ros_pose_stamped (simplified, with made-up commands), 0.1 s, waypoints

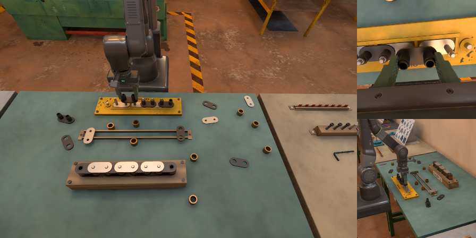R 308 -36 73, 0 0 -100, 1 -100 0, 57. Base. Camera 837 140 626, -60 5 -80, 2 100 5
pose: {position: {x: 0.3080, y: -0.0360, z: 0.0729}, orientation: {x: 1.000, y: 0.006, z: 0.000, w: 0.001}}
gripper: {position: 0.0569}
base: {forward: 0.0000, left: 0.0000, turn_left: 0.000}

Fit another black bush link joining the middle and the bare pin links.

pose: {position: {x: 0.3076, y: -0.0361, z: 0.0484}, orientation: {x: 1.000, y: 0.005, z: 0.000, w: 0.001}}
gripper: {position: 0.0471}
base: {forward: 0.0004, left: 0.0000, turn_left: 0.000}
